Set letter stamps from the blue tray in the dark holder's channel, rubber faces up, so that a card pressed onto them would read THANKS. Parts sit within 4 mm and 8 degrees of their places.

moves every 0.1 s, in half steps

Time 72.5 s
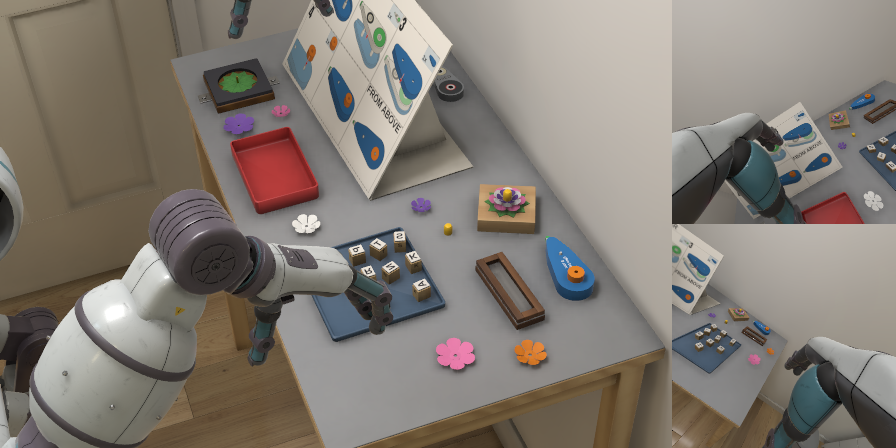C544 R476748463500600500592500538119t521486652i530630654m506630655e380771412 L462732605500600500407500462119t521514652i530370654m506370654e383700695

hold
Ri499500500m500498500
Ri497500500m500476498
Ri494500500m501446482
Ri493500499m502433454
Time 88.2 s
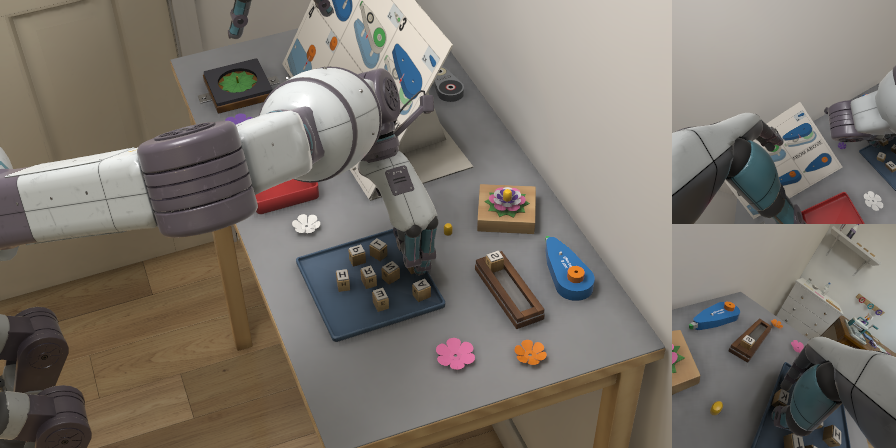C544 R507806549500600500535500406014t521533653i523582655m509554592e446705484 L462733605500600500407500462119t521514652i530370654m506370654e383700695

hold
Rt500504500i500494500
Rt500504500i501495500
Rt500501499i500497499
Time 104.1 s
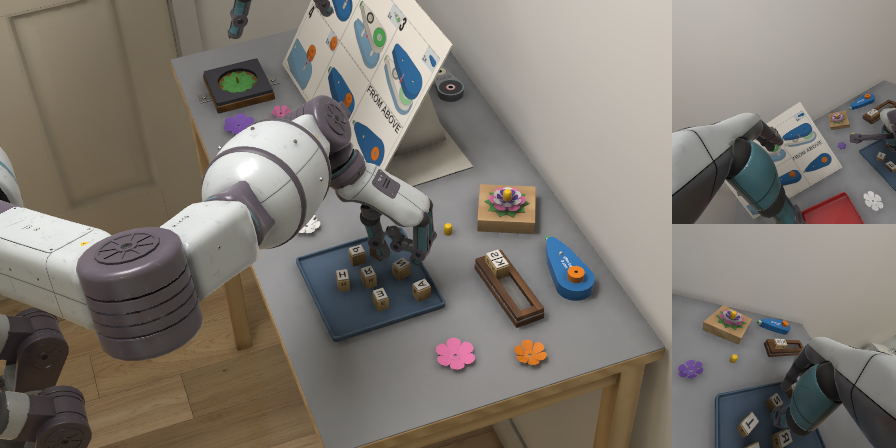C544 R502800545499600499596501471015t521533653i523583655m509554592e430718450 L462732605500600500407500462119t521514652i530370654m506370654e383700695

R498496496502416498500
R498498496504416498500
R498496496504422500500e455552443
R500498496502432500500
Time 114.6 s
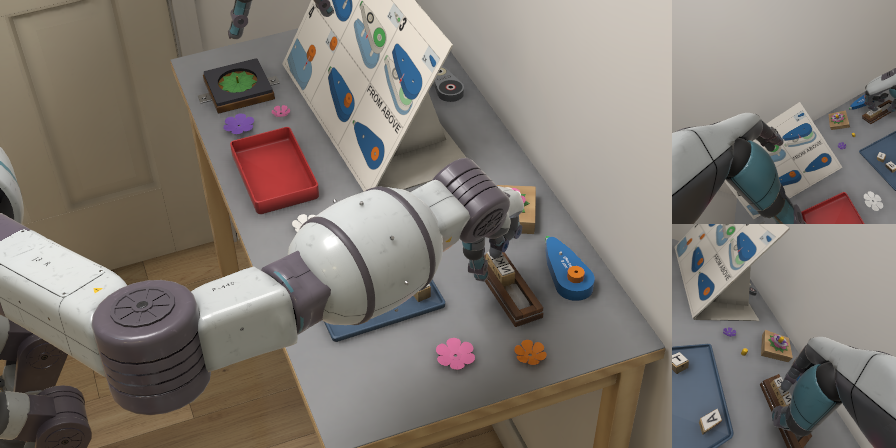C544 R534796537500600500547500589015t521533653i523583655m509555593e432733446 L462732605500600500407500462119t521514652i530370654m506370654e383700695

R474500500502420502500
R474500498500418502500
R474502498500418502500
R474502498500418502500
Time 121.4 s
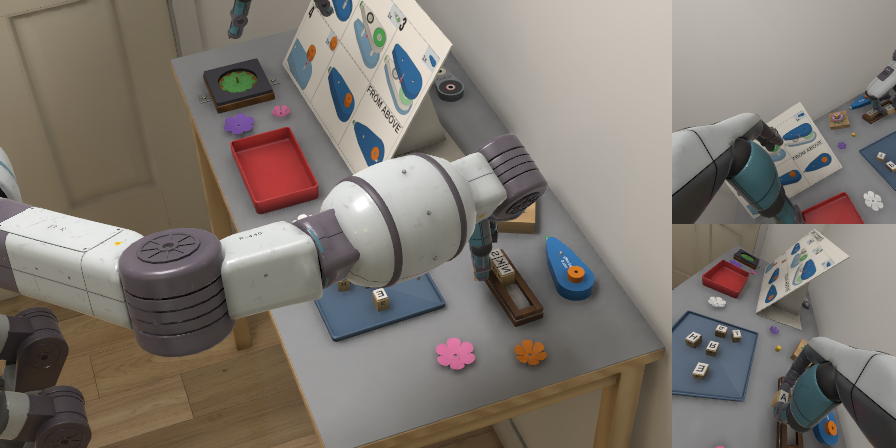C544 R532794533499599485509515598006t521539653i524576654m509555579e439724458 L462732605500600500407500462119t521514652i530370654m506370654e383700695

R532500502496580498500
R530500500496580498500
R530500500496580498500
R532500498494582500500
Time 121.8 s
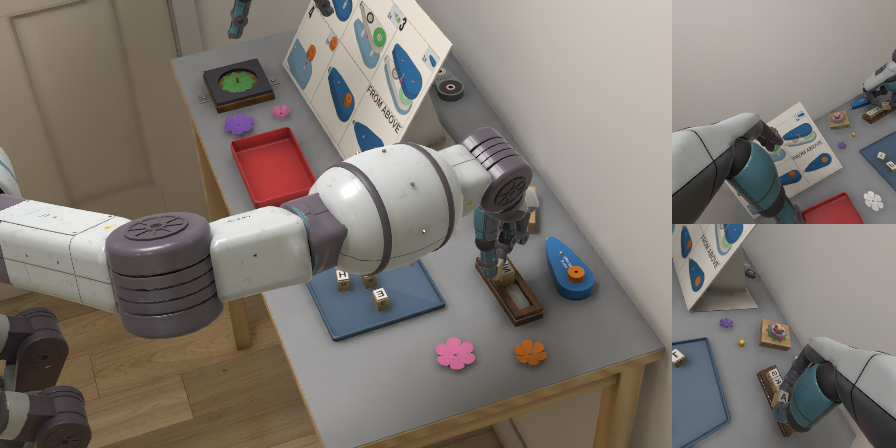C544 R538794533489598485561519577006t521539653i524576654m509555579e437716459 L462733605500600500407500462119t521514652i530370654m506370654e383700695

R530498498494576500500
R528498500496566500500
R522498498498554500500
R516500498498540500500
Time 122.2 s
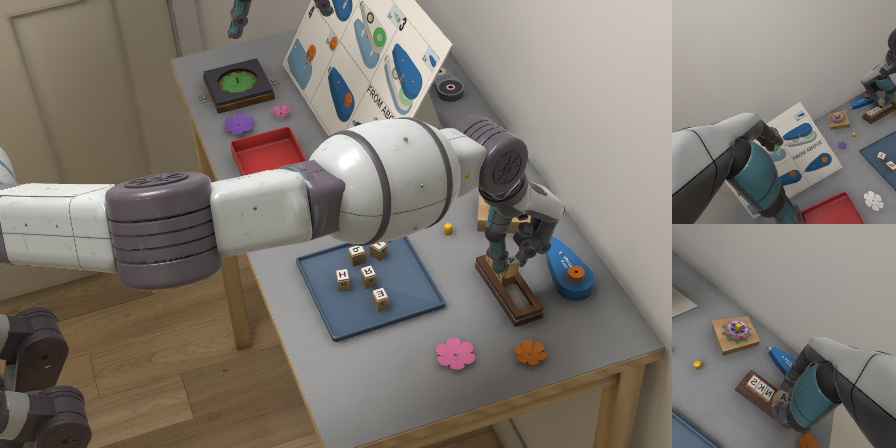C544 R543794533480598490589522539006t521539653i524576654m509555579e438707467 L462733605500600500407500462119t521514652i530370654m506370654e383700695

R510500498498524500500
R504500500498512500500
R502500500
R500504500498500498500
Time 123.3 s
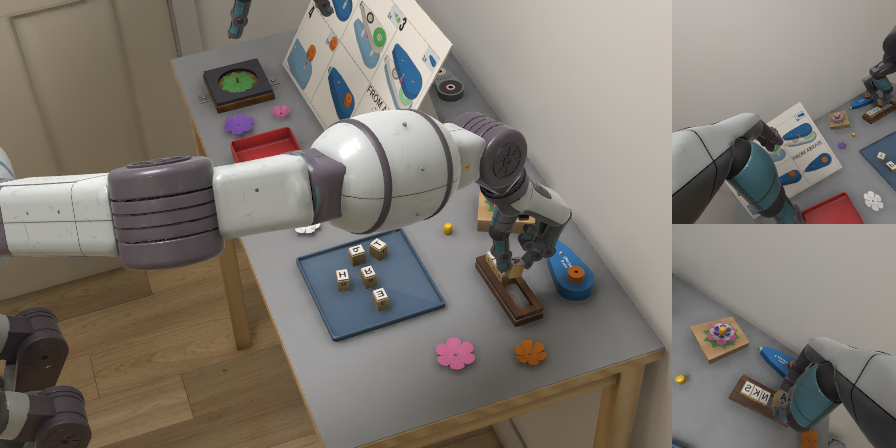C544 R545794533480598491593522528006t521539653i524576654m509555579e439705470 L462733605500600500407500462119t521514652i530370654m506370654e383700695

R500516500
R500524500t503513496m500501500
R500524502500500502500
R500520502
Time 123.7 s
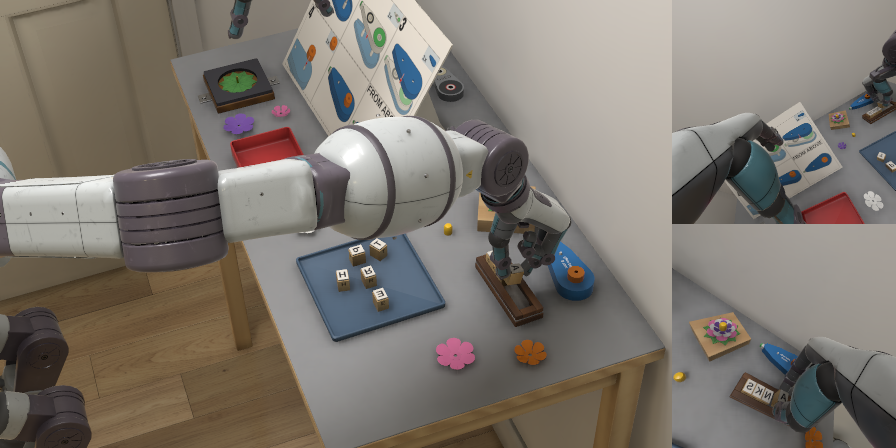C544 R545798533478597491593524528006t522539653i524576654m509556579e440706470 L462733605500600500407500462119t521514652i530370654m506370654e383700695

R500516502
R500514502
R500512502
R504506504
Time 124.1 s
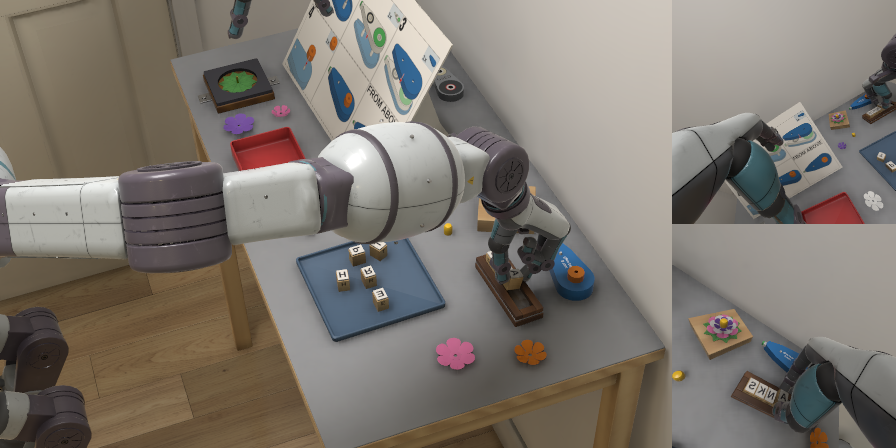C544 R545801533478597491593524528006t522539653i524576654m509556579e441707471 L462732605500600500407500462119t521514652i530370654m506370654e383700695

R506502504500500496500
R500500502504502486500
R490500498508502476500
R486502494512500470500
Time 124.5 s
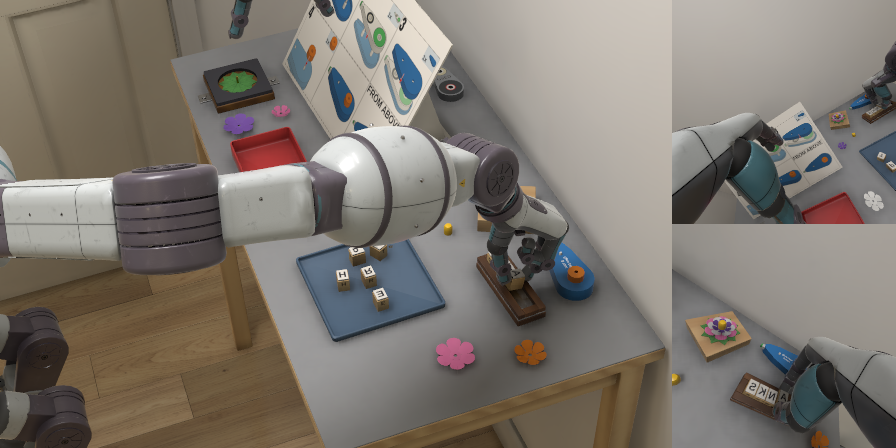C544 R545802534486599494595515528006t522539653i524576654m509556579e438706468 L462733605500600500407500462119t521514652i530370654m506370654e383700695

R484502496512498470500
R488508498508498480500
R494508500504500492500
R498510500
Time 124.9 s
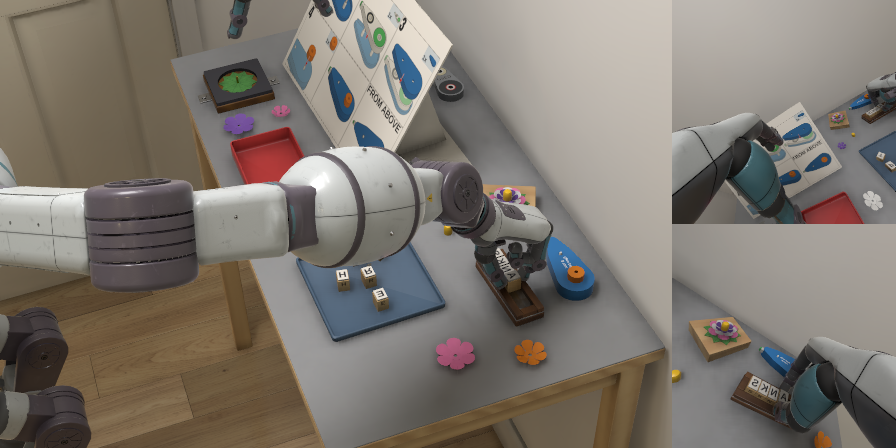C544 R543803533501600500596499529006t522539653i524576654m509556579e433704461 L461732605500600500407500462119t521514652i530370654m506370654e383700695

R498508500
hold
hold
hold
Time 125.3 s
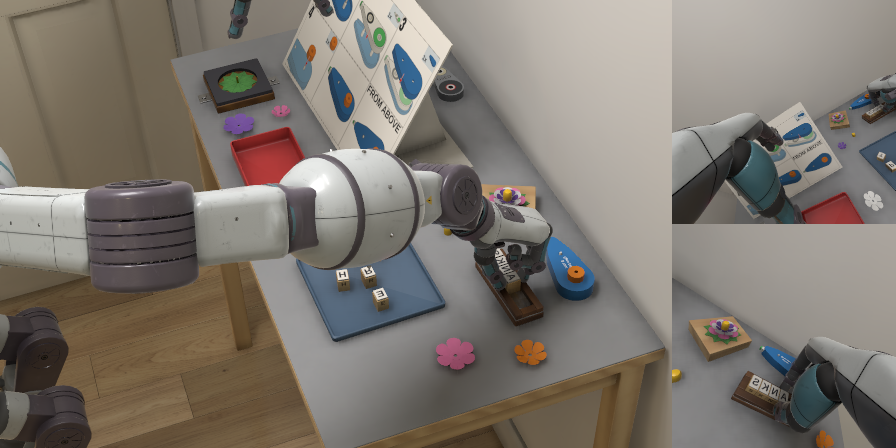C544 R543803533501600500596499528006t522539652i524576654m509556579e433705461 L462732605500600500407500462119t521514652i530370654m506370654e383700695

hold
Rt501506499i501494499
Rt500501500i500500501
Rt500499500i500501500
R500504500
Rt500499499i500501499
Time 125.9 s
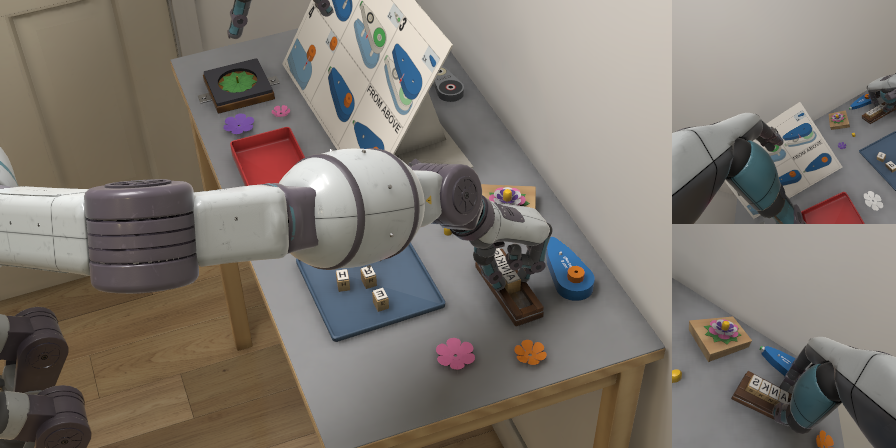C544 R543803533501600500596499528009t521538653i524578655m509556579e433705461 L462732605500600500407500462119t521514652i530370654m506370654e383700695

hold
Rt500497500i499503500
Ri499503500
R500498500i499504500
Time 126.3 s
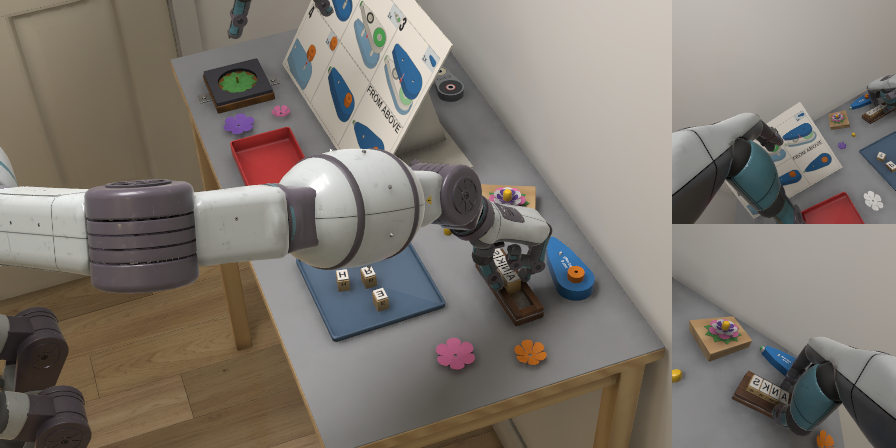C544 R543803534501600500596499528012t521535652i523579654m509556579e433705461 L461732605500600500407500462119t521514652i530370654m506370654e383700695

R500492500
R502482500m500500501
R502472500m500499506
R492470502500494500500t500499501i500500501m500498509
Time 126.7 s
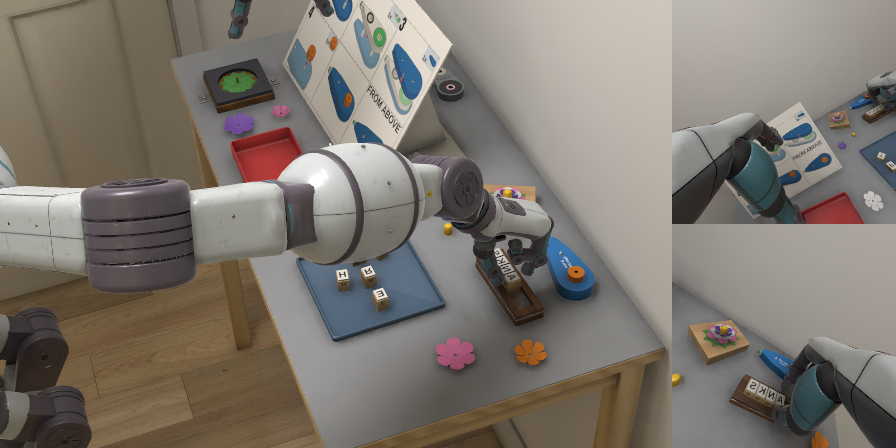C544 R543799534501600500596499529014t521535653i523582654m509555582e432704461 L462733605500600500407500462119t521514652i530370654m506370654e383700695

R474480502500484502500m500498509
R450490505500470502500m500498505
R426492507500454500500m500499504
R406494509500440500500m500500503
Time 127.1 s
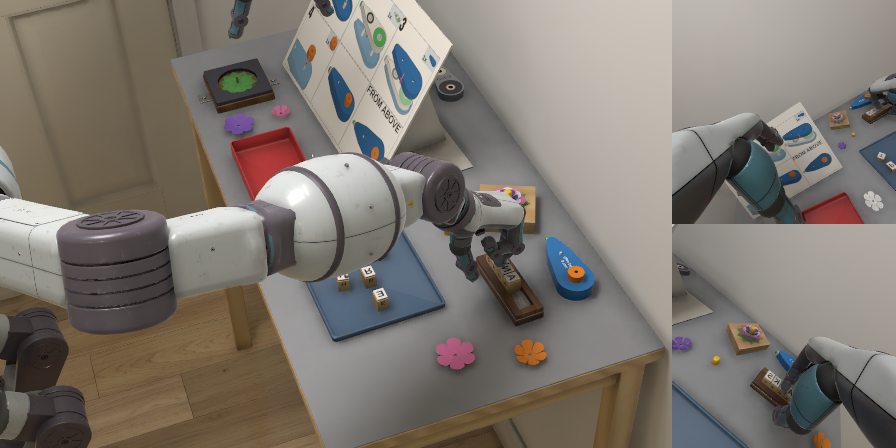C544 R531797535501600499585499552013t521534653i523582655m509553590e427708451 L462733605500600500407500462119t521514652i530370654m506370654e383700695

R392496511502432502500
R386500511502428504500m499501502
R384500513502426504500i500501500
R384500513500426504500
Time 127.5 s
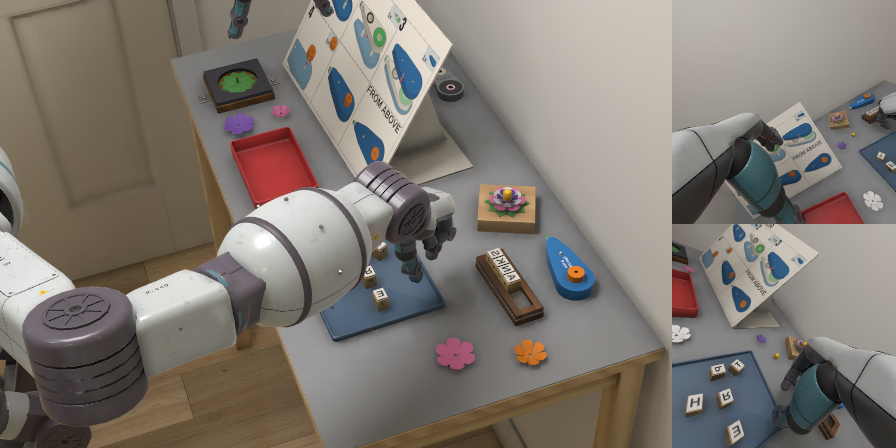C544 R508796537502600500549499587014t521534654i523583655m508554592e418723436 L462733605500600500407500462119t521514652i530370654m506370654e383700695

R384502513500426504500
R392504513500430504500
R404510511500438504500
R424512509500452504500
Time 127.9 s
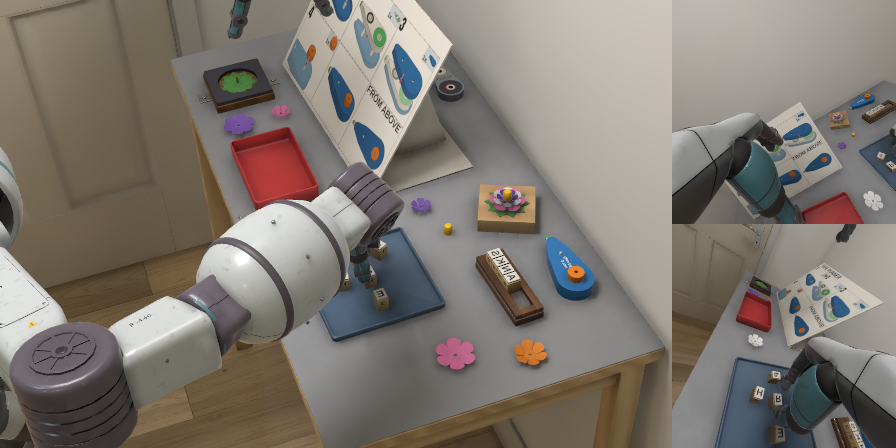C544 R487797539502600500504500600014t521534654i523583655m508554593e414731430 L462732605500600500407500462119t521514652i530370654m506370654e383700695

R444512507500464504500
R464508504500478504500
R482504502500488504500
hold
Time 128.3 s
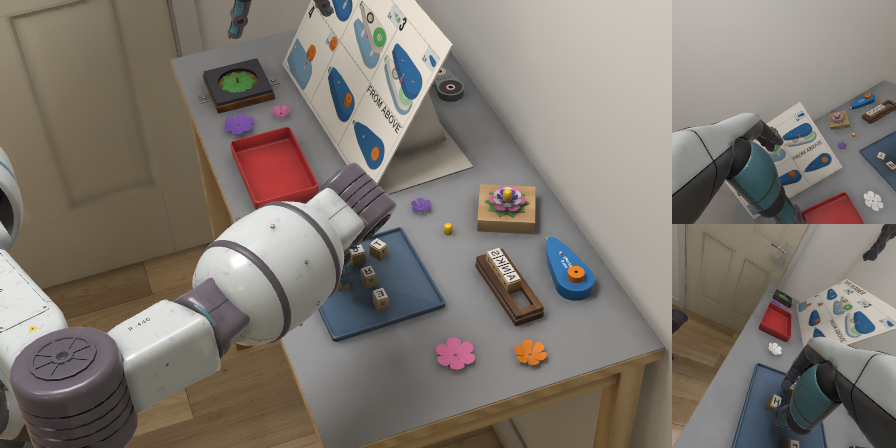C544 R480799540501600500490500600014t521534654i523583655m508554593e414733430 L462732605500600500407500462119t521514652i530370654m506370654e383700695

hold
R500500500
hold
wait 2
R500506500500498500500
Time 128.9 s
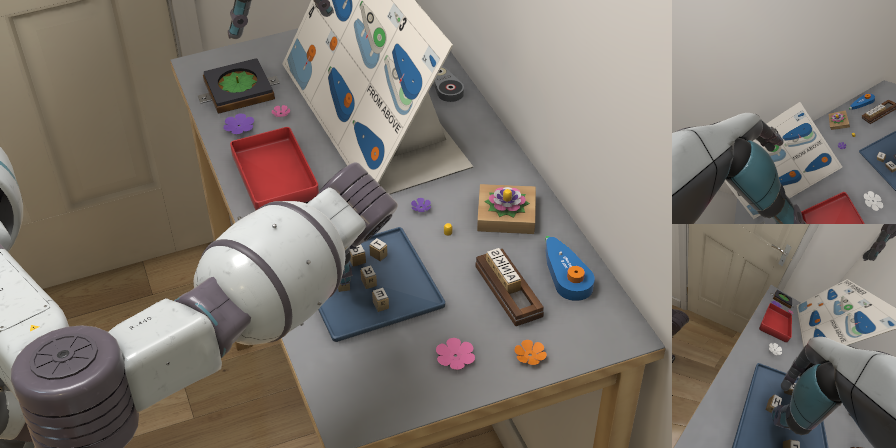C544 R480799540500600500490500599014t521534654i523583655m508554593e414732430 L462732605500600500407500462119t521514652i530370654m506370654e383700695

R500514500
R500522500
R500526500
R498524500
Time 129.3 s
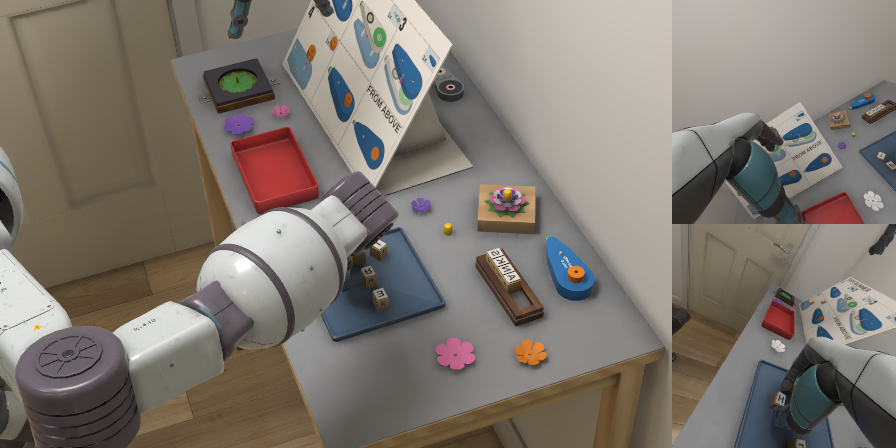C544 R480803540500600500489500599014t521534654i523583655m508554593e415733430 L462733605500600500407500462119t521514652i530370654m506370654e383700695

R498518500
R500512500
hold
R500504500
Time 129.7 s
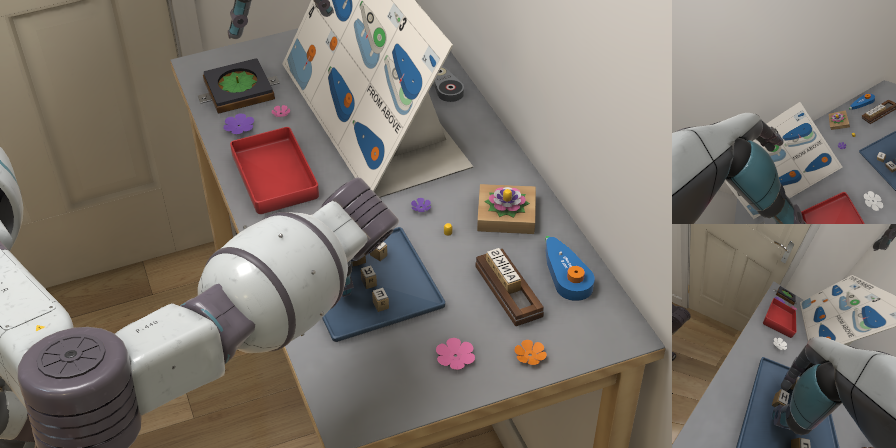C544 R480805540500600500489500599014t521534654i523583655m508554593e415733430 L462732605500600500407500462119t521514652i530370654m506370654e383700695

R500502500
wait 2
Rt500505500i500495500
Rt500506500i500494500
Rt500506500i500494500
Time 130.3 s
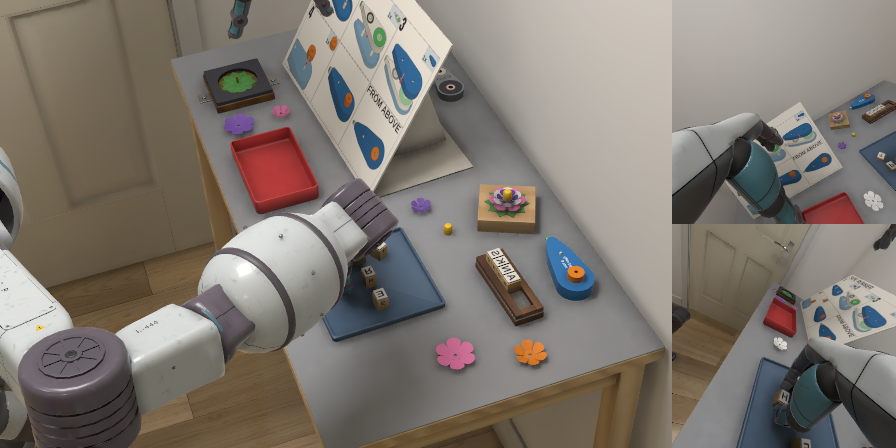C544 R480805540500600500489500599009t521537654i523580655m508554593e415733430 L462733605500600500407500462119t521514652i530370654m506370654e383700695

Rt500505500i501494500
Rt501503499i501496499
Rt501508497i502491497m500500498
Rt501513495i502487495m501499496
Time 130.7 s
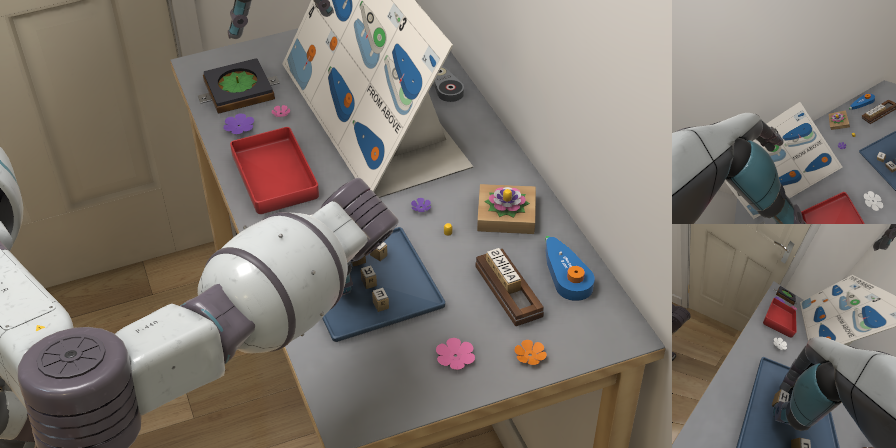C544 R480805540500600500489500599006t521539653i524577655m508554592e415733430 L462733605500600500407500462119t521514652i530370654m506370654e383700695

R500500500t501515496i502486496
R500496500m500500496
R500490500m500500496
R500482500t502513496m500500496
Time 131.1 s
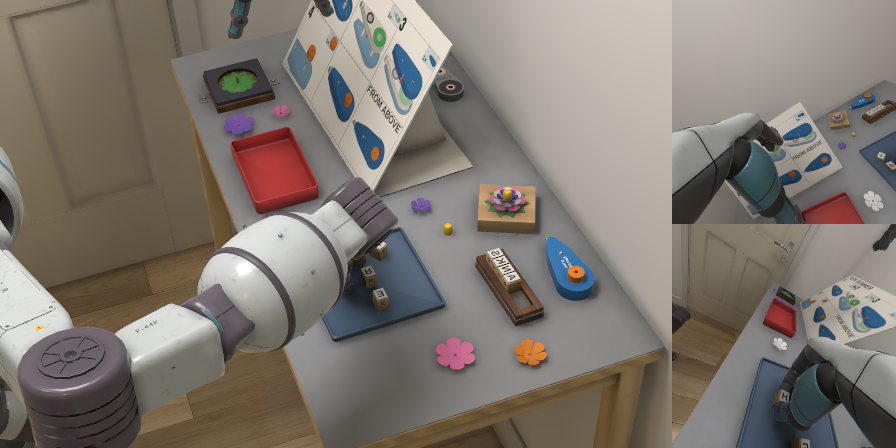C544 R480805540500600500489500599005t521540653i524577655m509554587e415733430 L462733605500600500407500462119t521514652i530370654m506370654e383700695

R500474500m500500496
R500468500
R500466500m500500496
R510470500498504500500
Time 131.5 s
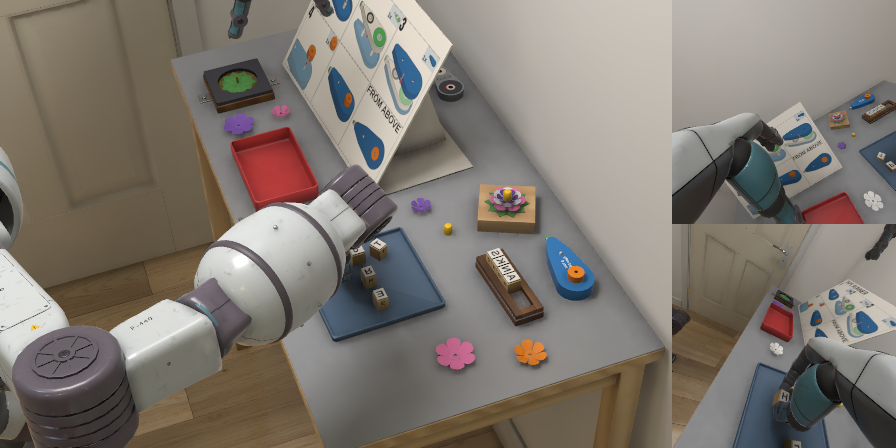C544 R480799540500600500489500599005t521540653i524577655m509554583e414732430 L462732605500600500407500462119t521514652i530370654m506370654e383700695

R526476498496514500500
R552482493494530500500m500501498
R578486487492546500500
R602488483490560500500
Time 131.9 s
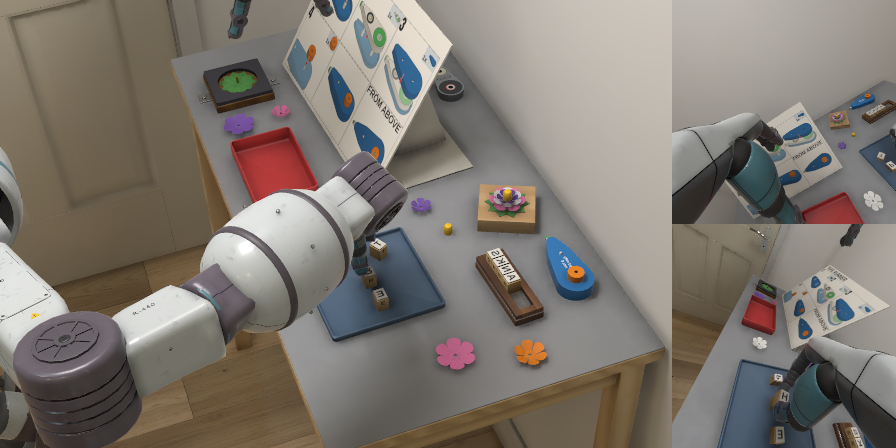C544 R490794539499600496509504600005t521540653i524577655m509554580e416728432 L462732605500600500407500462119t521514652i530370654m506370654e383700695

R614494483490568500500t503513496m500502499
R620498483488572500500
R624500481488574502500
R626498481488574502500
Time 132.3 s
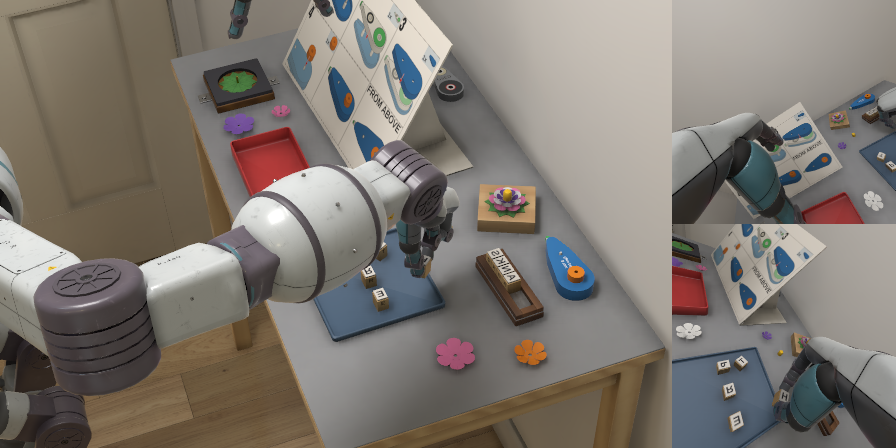C544 R514794535492599490555512582006t522540653i524577655m509556579e423715443 L462732605500600500407500462119t521514652i530370654m506370654e383700695

R626500479490572504500
R618500481490568504500
R604502481492562504500
R582500485494548502500
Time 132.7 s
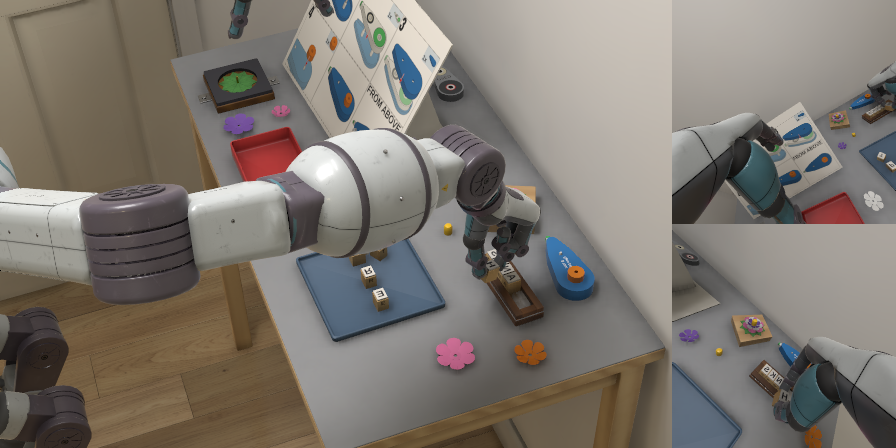C544 R537794531482598490586521546006t522540653i524577655m509556579e434705462 L462733605500600500407500462119t521514652i530370654m506370654e383700695

R560500489494534500500
R538500492496522500500
R520502496498512500500
hold
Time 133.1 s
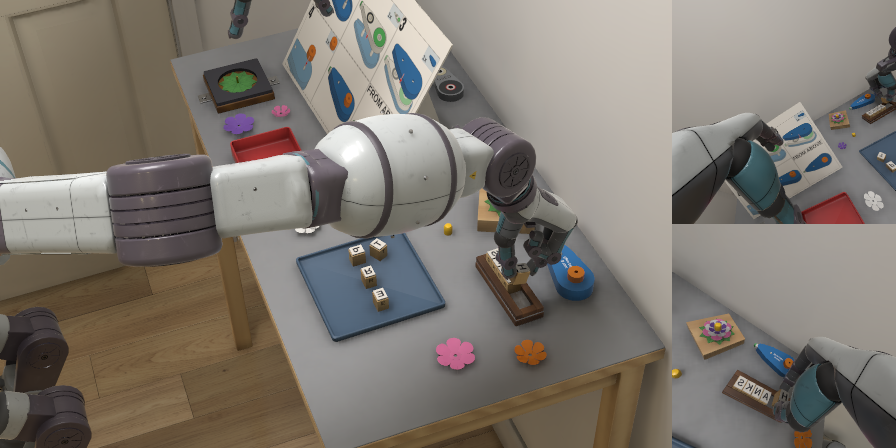C544 R546794529478597492593523530006t522540653i524577655m509556579e438704470 L462733605500600500407500462119t521514652i530370654m506370654e383700695

R502504500498502498500
R500504500
R500504500500500498500
hold
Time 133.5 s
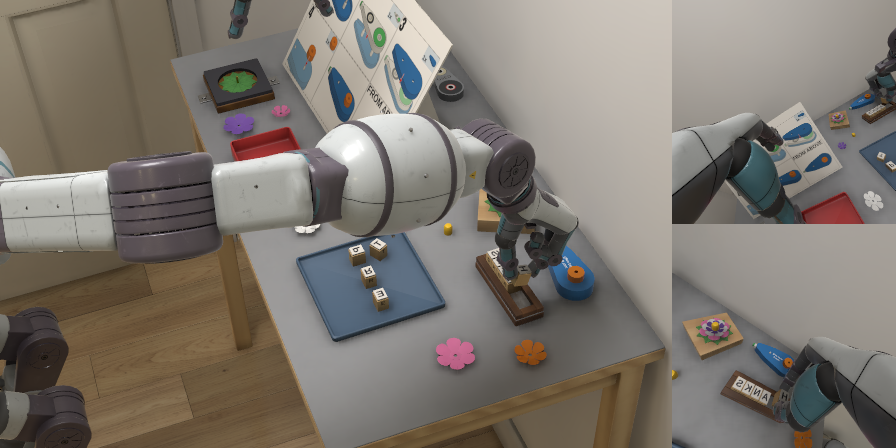C544 R546794529479597492593522529006t522540653i524577655m509556579e438703470 L462733605500600500407500462119t521514652i530370654m506370654e383700695

hold
hold
hold
R498506500500498498500
R496512500
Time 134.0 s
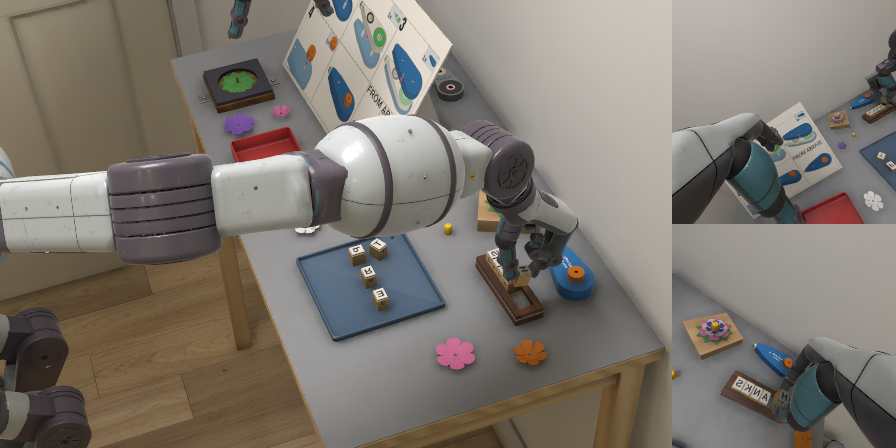C544 R546795529480598492593522529006t522540653i524577655m509556579e438704470 L462733605500600500407500462119t521514652i530370654m506370654e383700695

R496520500
R498522502
R500522502
R500518502
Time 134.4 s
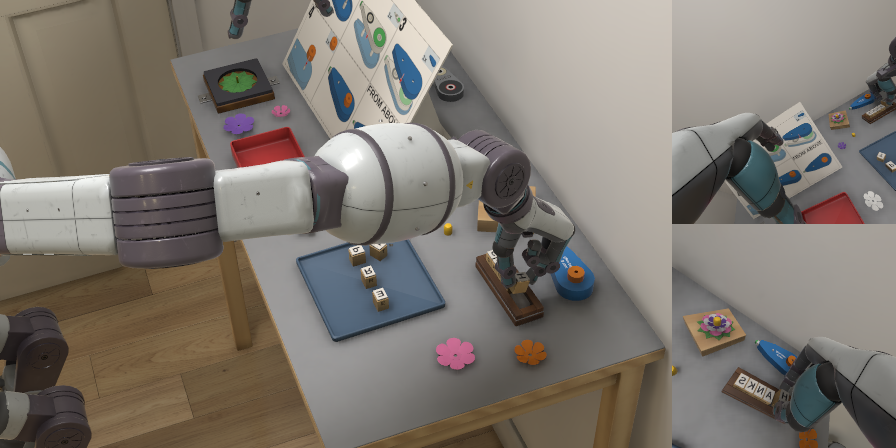C544 R546799529480598492593521530006t522540653i524577655m509556579e439705470 L462733605500600500407500462119t521514652i530370654m506370654e383700695

R500516502
R500512502
R504506504
R506502504502500496500
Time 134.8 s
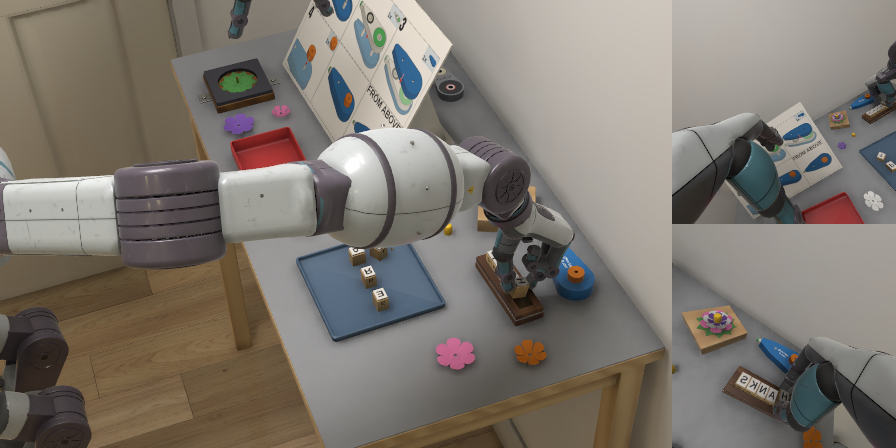C544 R546801530480598492593521529006t522540653i524577655m509556579e440706470 L462732605500600500407500462119t521514652i530370654m506370654e383700695

R500500500506500486500
R492500496510500476500
R486502496512500470500
R484504498512500470500e464472470
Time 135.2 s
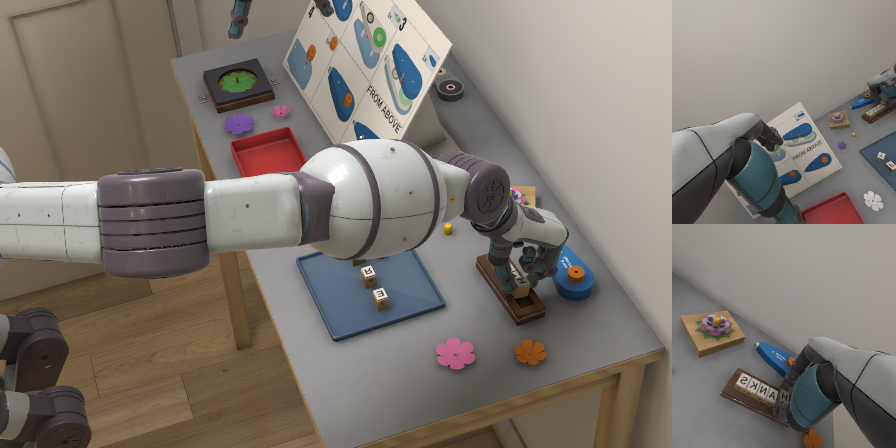C544 R546802530495600497595506530006t522540653i524576655m509556579e435704464 L462732605500600500407500462119t521514652i530370654m506370654e383700695

R488506498508500480500
R492508500
R498510500
R500510500
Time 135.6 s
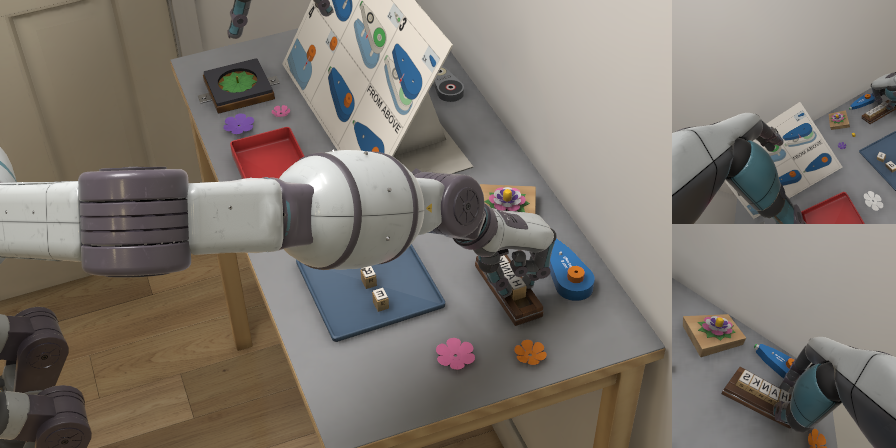C544 R545803530504600500595496530006t522540653i524576655m509556579e432701463 L462732605500600500407500462119t521514652i530370654m506370654e383700695

hold
hold
R500504500t501506499i501493498
Rt500499500i500499500
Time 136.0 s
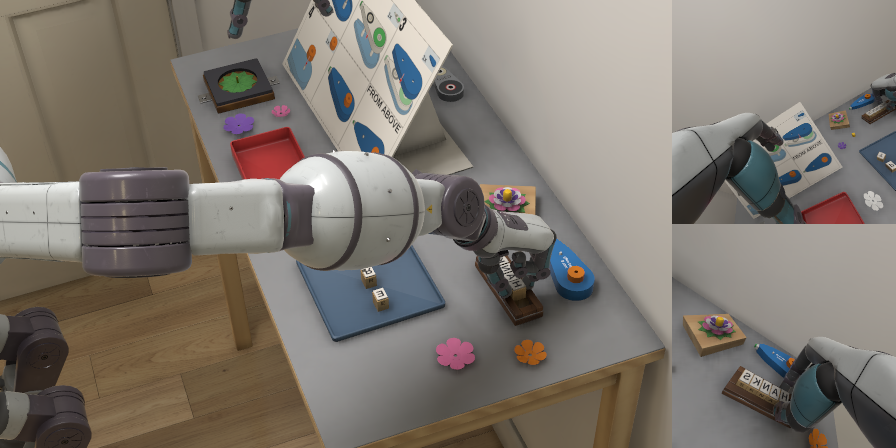C544 R545803530504600500595496530006t522539653i524577655m509556579e432701463 L461732605500600500407500462119t521514652i530370654m506370654e383700695

Ri500501500
hold
Rt501500500i500501500
Rt500499500i500502500
Rt500495500i499506500m500500501
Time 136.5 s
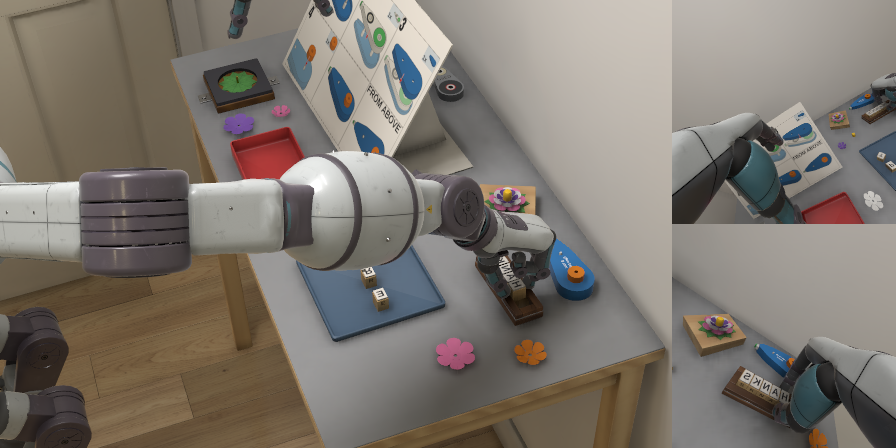C544 R545803530504600501595496530009t522537653i524578655m509556579e432701463 L461732605500600500407500462119t521514652i530370654m506370654e383700695

Rt500494500i499507500m500499506
Rt500496500i498507500m500500507
Rt500499500i499502500m500500507
R500494500t500501500i500499500m500501505
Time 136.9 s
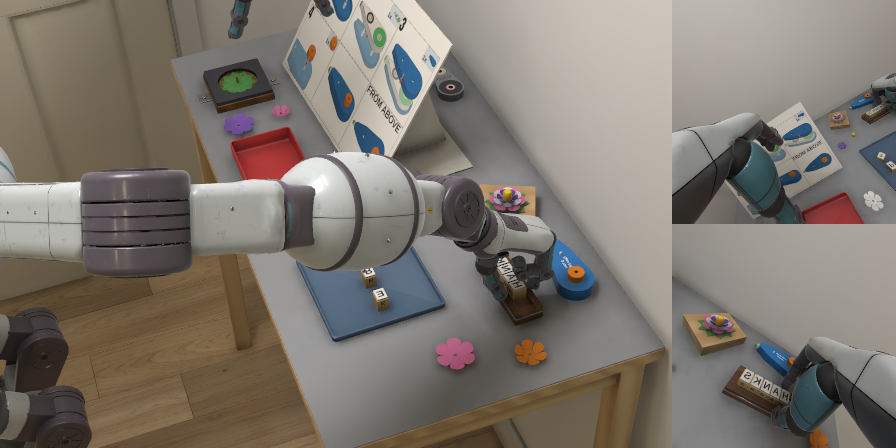C544 R545804530503600500595497530018t521532653i522585655m509556585e432701463 L462733605500600500407500462119t521514652i530370654m506370654e383700695

R500488500m500500503
R500478500i500498500m500500503
R500470500
R496470504500494500500m500500502
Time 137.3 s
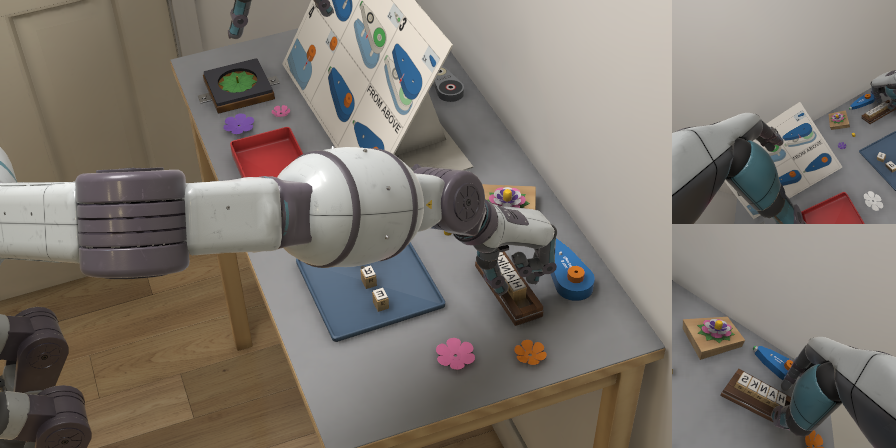C544 R545800530504600500595497530016t521533653i523583655m509556589e431700462 L462733605500600500407500462119t521514652i530370654m506370654e383700695

R486480508500482500500m500500502
R472490512500466502500
R458494520500450502500m500499502
R448496527500436502500
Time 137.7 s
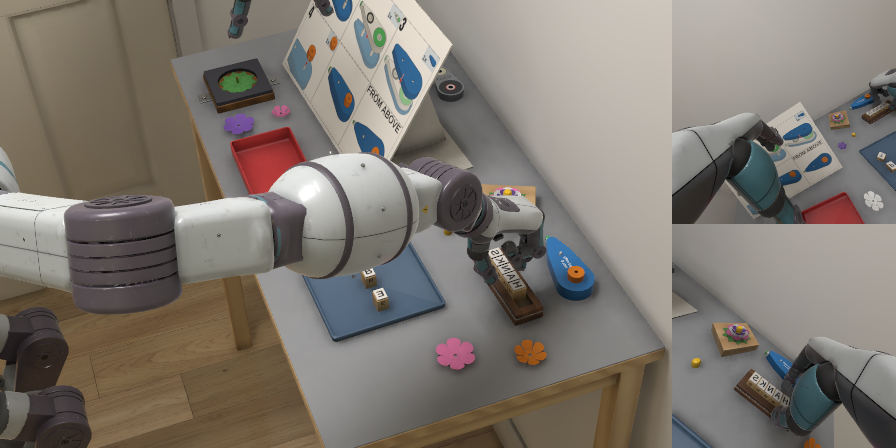C544 R539797533503600500586497550015t521533653i523583655m509555591e428707454 L462733605500600500407500462119t521514652i530370654m506370654e383700695

R442498531500428502500
R440500531500426504500
R438500533500424504500
R436500535502422504500
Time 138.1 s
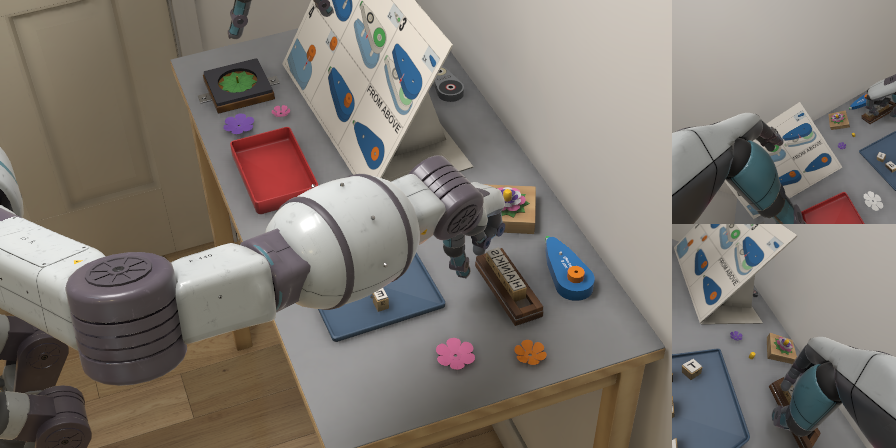C544 R527796539502600500550499587015t521533653i523583655m509555592e428721446 L462732605500600500407500462119t521514652i530370654m506370654e383700695

R434500537502420504500
R434500537500420504500
R436500537498420504500
R436502537498420504500
